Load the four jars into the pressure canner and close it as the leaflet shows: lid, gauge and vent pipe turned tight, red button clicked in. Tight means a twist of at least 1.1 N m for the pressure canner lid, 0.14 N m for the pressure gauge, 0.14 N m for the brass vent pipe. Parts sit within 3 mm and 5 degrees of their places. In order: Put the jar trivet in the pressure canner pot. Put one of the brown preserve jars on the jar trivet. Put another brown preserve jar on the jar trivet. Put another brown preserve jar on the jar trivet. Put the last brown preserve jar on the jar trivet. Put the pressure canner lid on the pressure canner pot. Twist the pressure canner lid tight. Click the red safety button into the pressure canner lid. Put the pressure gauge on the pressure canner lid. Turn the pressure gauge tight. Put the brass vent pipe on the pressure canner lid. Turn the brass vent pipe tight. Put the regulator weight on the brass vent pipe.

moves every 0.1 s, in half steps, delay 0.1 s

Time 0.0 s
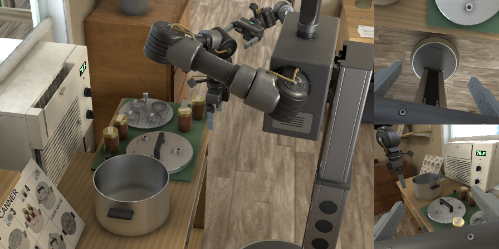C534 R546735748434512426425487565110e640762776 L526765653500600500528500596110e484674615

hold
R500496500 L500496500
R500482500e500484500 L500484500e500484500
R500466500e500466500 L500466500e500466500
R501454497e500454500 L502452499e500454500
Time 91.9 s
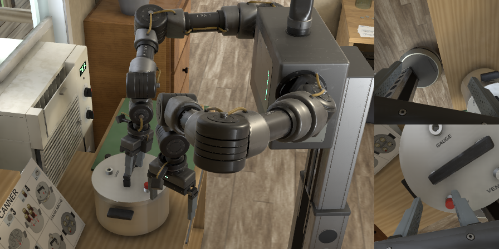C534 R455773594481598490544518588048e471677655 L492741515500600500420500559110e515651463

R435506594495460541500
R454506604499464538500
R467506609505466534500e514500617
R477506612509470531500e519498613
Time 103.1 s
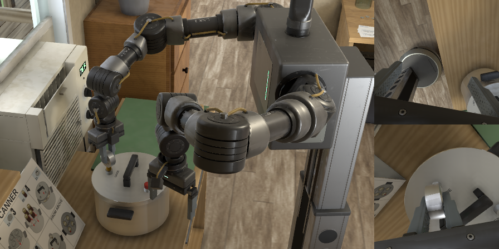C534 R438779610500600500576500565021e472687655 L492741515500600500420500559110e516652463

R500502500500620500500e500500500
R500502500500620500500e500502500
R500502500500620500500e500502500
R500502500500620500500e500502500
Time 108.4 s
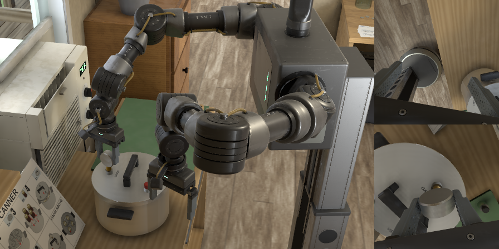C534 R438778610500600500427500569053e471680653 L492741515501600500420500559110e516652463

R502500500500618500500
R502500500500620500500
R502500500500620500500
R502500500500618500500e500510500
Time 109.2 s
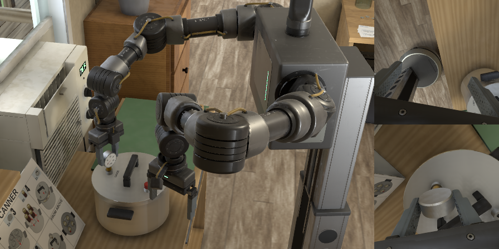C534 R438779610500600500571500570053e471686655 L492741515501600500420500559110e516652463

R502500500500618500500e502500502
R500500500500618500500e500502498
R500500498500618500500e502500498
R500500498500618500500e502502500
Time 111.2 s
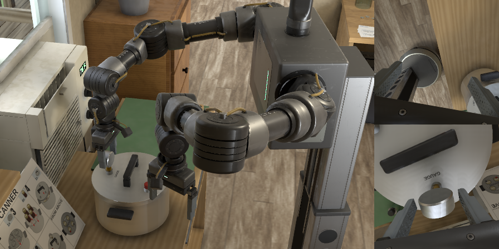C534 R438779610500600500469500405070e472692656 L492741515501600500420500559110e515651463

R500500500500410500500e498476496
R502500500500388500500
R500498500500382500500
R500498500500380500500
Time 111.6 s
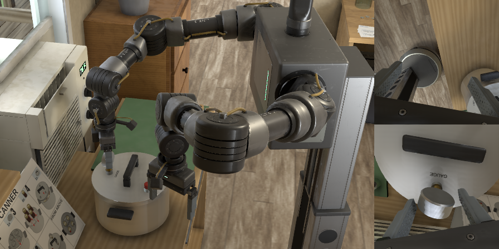C534 R438779610500600500532500405070e472688655 L492741515501600500420500559110e515651463

R500498500500382500500e499468492
R502500502500382500500
R500500500500384500500
R500500500500384500500
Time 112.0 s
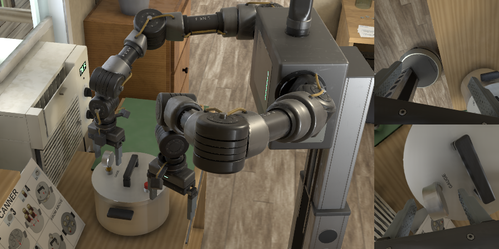C534 R438779610500600500593500462070e471682654 L492741515501600500420500559110e516651463

R500500500500382500500e499468486
R500498502500382500500e499476492
R500498500500382500500e500490496
R500500500500382500500e500502500
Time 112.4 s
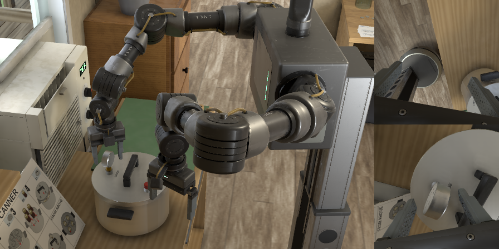C534 R438779610500600500589500545070e472677652 L492741515501600500420500559110e516652463

R500500500500380500500e498500500
R500500502500382500500e498496500
R500500502500382500500e498496500
R500500500500382500500e498502500
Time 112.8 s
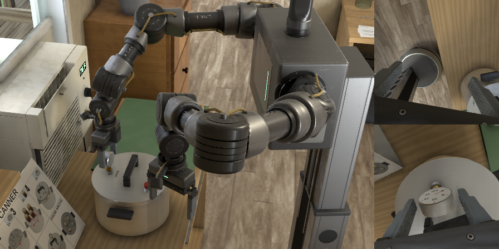C534 R438779610500600500514500599070e472676651 L492741515500600500420500559110e516651463

R500500498500382500500e498504500
R500498500500382500500e502498498
R500500500500380500500e498500500
R500498500500382500500e498502502
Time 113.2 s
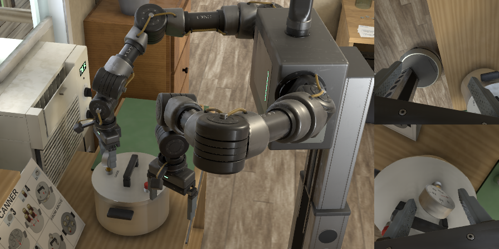C534 R438779610500600500434500575070e472676651 L492741515500600500420500559110e516651463

R502500502500390500460e498502504
R500500502500430500460
R500500500500472500460
R500500500500496500460
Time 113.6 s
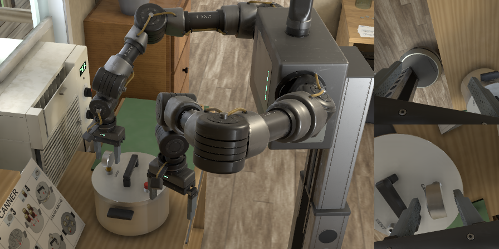C534 R438779610500600500405500532049e472676651 L492741515500600500420500559110e516651463

R500500500500500500460
R500500500
hold
hold
R500500500500508500500
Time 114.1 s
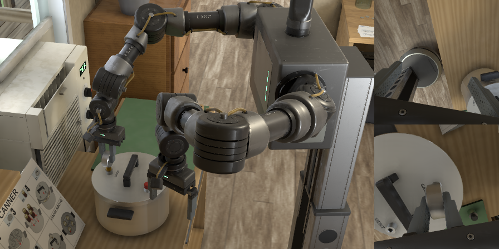C534 R438779610500600500405500531022e472676651 L492741515500600500420500559110e516651463

R500500500500548500500
R500500500500592500500
R500500500498614500500
R500500500498618500500
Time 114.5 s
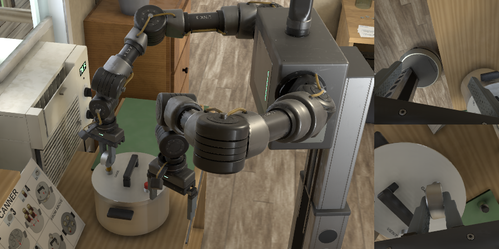C534 R438779610500600500421500561021e471679652 L492741515501600500420500559110e516652463

R500500500500618500500
R500500500500616500500
R500500500500618500500e503520508
R500500500500618500500e500510502
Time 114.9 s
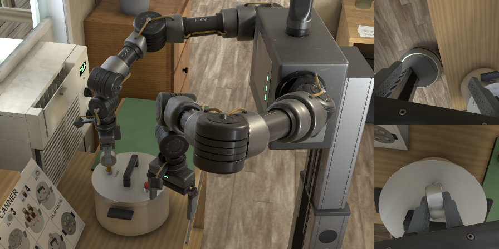C534 R438779610500600500493500600021e471685655 L492741515500600500420500559110e516651463

R500500500500618500500e502504504
R500500500500618500500e500498500
R500500500500618500500e500498500
R500500500500620500500e500502502
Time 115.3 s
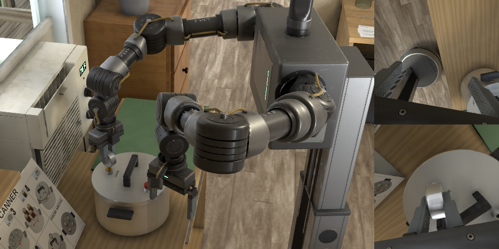C534 R438779610500600500571500571021e472686655 L492741515500600500420500559110e516651463

R500500500500618500500e502500504
R500500500500618500500e500496500
R500500500500618500500e500500500
R500500500500618500500e498502498
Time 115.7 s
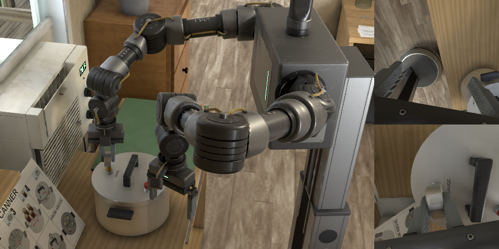C534 R438779610500600500600500492021e472686655 L492741515500600500420500559110e516651463

R500500500500618500500e500500500
R500500500500618500500e500500500
R500500500500618500500e500502500
R500500500500618500500
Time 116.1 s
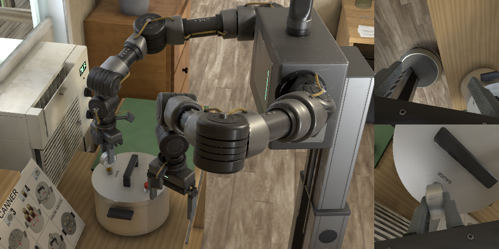C534 R438779610500600500559500420021e472686655 L492741515500600500420500559110e515651463

R500500500500618500500
R500500500500612500500e502520502
R500500500500572500500
hold
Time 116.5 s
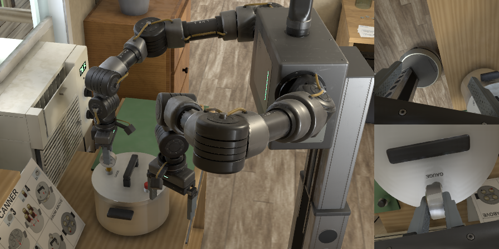C534 R438779610500600500480500402021e472690656 L492741515500600500420500559110e516651463

R500500500500504500500
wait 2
R500500500500500500540
R500500500500500500540
R500500500500500500540
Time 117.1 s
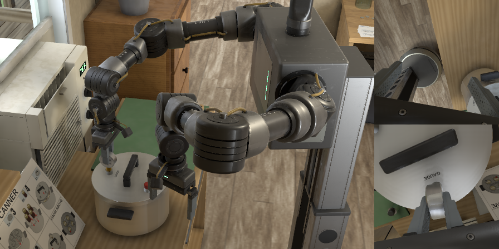C534 R438779610500600500468500405021e472690656 L492741515500600500420500559110e515651463

R500500500500500500540
R502500500500500500530
hold
hold
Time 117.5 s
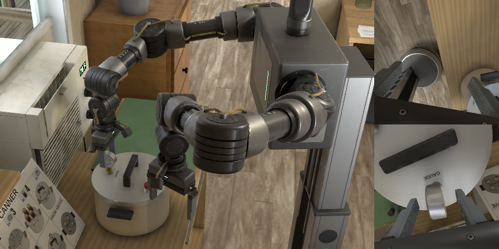C534 R438779610500600500468500405069e472691656 L492741515501600500420500559110e515651463

R500500500
R500500500500474500500
R500500500500428500500
R500500500500394500500
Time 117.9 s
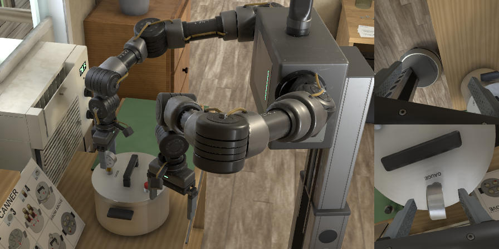C534 R438779610500600500481500402070e472690656 L492741515500600500420500559110e515651463

R500498500500382500500e498472494
R500498500500384500500
R500498502500384500500
R502500502500382500500e497470492
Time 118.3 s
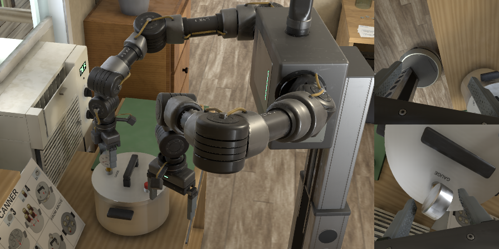C534 R438779610500600500560500420070e471685655 L492741515500600500420500559110e515651463

R500500500500382500500
R500500500500382500500
R500500500500382500500
R500498500500382500500
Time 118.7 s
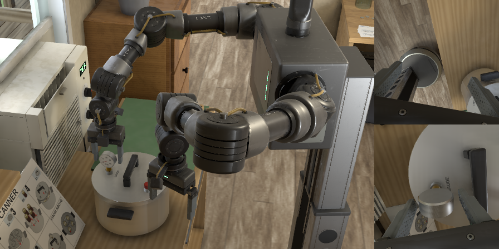C534 R438779610500600500600500505070e471678652 L492741515501600500420500559110e516652463

R500498500500384500500e502490494
R500498500500382500500e498498500
R500502502500382500500
R500500502500382500500e500496498
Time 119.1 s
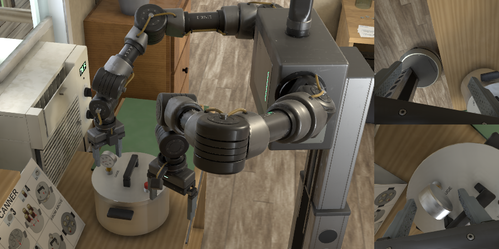C534 R438779610500600500570500571070e472677651 L492741515500600500420500559110e516652463

R500498498498382500500e496502504
R500500500498382500500e496504506
R500502500500382500500e498502500
R500498500500382502500e498498502
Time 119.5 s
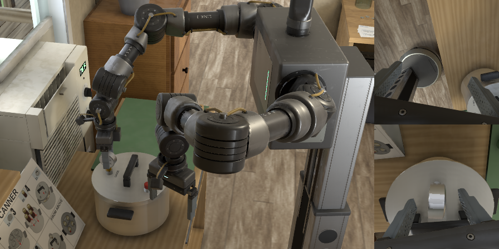C534 R438779610500600500481500598070e472677651 L492741515500600500420500559110e516652463

R502498500500382500500e498498500
R500498500500382500500e498500500
R502504500500382500500e502504498
R500500500500406500480
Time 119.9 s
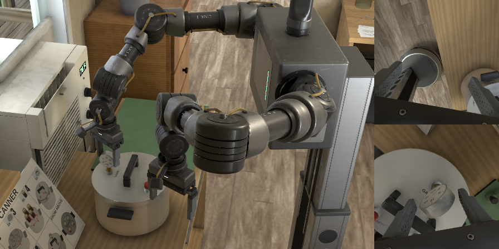C534 R438779610500600500419500559070e472676651 L492741515501600500420500559110e515651463

R498498500500454500500
hold
hold
hold
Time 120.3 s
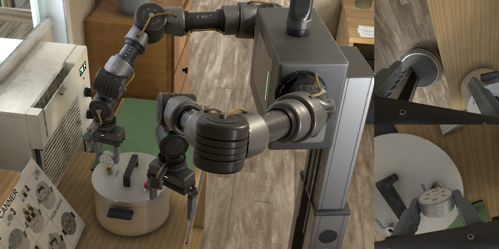C534 R438779610500600500405500531053e472676651 L492741515501600500420500559110e516651463

hold
R502500502500526500500
R502500502500574500500
R502500500500610500500
R502500500500622500500
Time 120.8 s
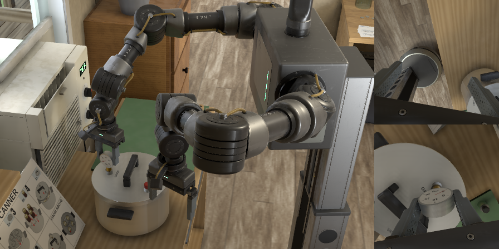C534 R438779610500600500428500570053e471679652 L492741515501600500420500559110e516651463

R502500500500622500500
R502500500500622500500
R502500500500622500500
R502500500500622500500e503518508
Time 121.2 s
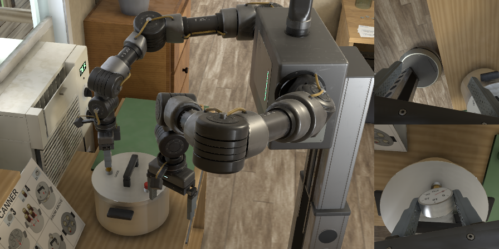C534 R438779610500600500498500600053e471684654 L492741515501600500420500559110e516651463

R502500500500622500500e502504504
R502500500500624500500e502500504
R502500500500624500500e500502502
R502500498500622500500e502500502
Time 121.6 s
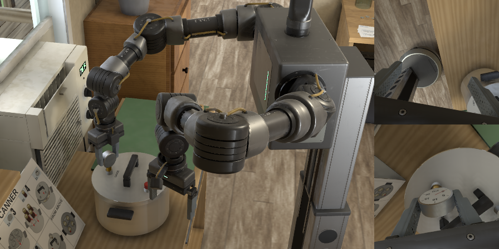C534 R438779610500600500577500564053e472686655 L492741515501600500420500559110e516652463

R502500498500622500500e500498498
R502500498500624500500e500502500
R500500498500624500500e502500502
R500500498500622500500e500498498
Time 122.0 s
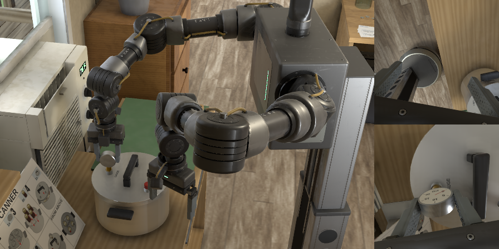C534 R438779611500600500595500470053e472687655 L492741515501600500420500559110e516652463

R500500498500622500500e500498498
R500500498500622500500e502500502
R500500500500622500500e500500502
R500500500500624500500
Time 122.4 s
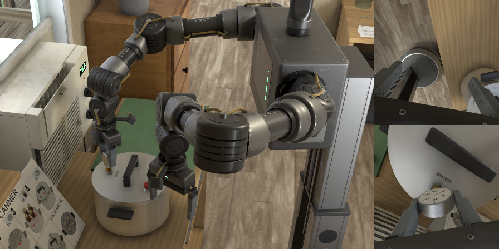C534 R438779610500600500538500407053e472686655 L492741515500600500420500559110e516652463

R500500500500608500500
R500500500500578500500
R500500500500544500500
hold
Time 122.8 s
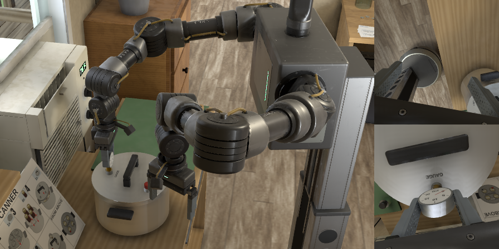C534 R438779610500600500483500401053e472690656 L492741515501600500420500559110e516652463

hold
R498500500500504500500
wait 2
R500500500500504500522
hold
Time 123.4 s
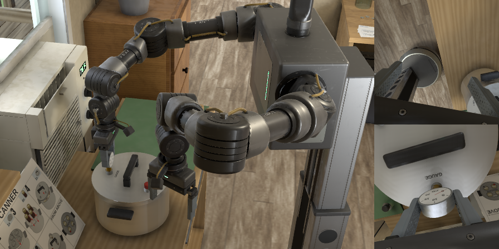C534 R438779610500600500480500402054e472690656 L492741515500600500420500559110e516652463

hold
R500500500
R500496500
R500474500
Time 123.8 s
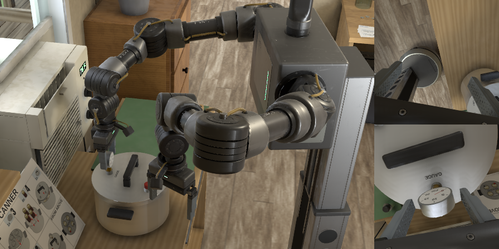C534 R438779610500600500479500402076e472690656 L492741515501600500420500559110e516652463

R498450502500498502500e497454512
R491430517497490510500e491430541
R485428537495478518470e496432571 Le500500500
R476460570496462530500
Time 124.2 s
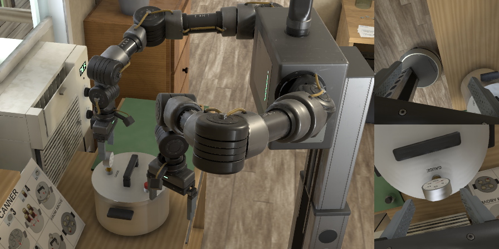C534 R437768612495600499483498401076e471682660 L492741515501600500420500559110e515651463

R472498597497450542500
R483518612502448544500
R495520615505450540500e536508644
R507518610511454535500e543508629
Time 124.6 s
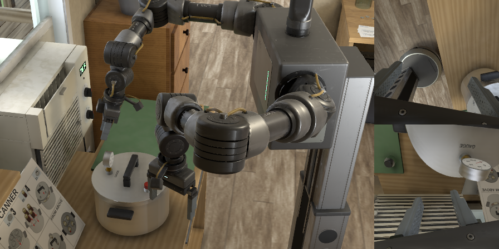C534 R432767632469595493519499402046e474678686 L492741515501600500420500559110e516652463

R513518609515456535500e552510622 Le500498500
R519518609521460530500
R521518613524462528500
R523518612526464524500
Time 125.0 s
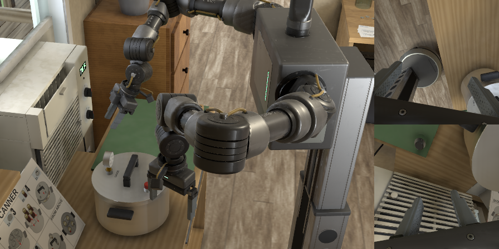C534 R435771655450586491546518413046e484680712 L492741515501600500420500559110e516651463

R525520614530466520500e572512593
R529520614533468515500e570504577
R531518610537470511500e576518574
R535520610539470507500
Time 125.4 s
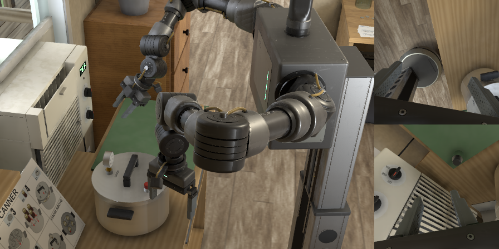C534 R441775679441580496561542433046e499682731 L492741515501600500420500559110e516651463

R537522611540470503500
R539524611540472499500e578518552
R541524611540472495500e576512546
R543524609537470491500
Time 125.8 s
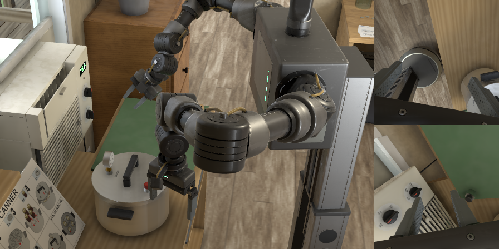C534 R449780702440580507572558462046e515686744 L492741515501600500420500559110e516651463

R547524605535470485500
R551526604533470481500e567502531
R552526602528468480500e565496529
R557528604524466476500
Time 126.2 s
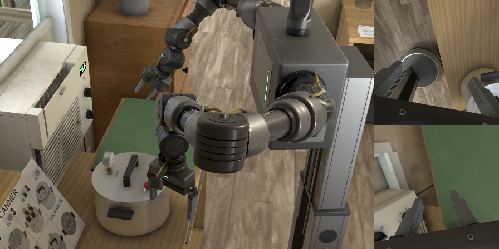C534 R459785724446583514583555493046e530687751 L492741515501600500420500559110e516651463

R556528600522464472500
R560530597518462470500
R564530595514460469500
R572532591509458465500
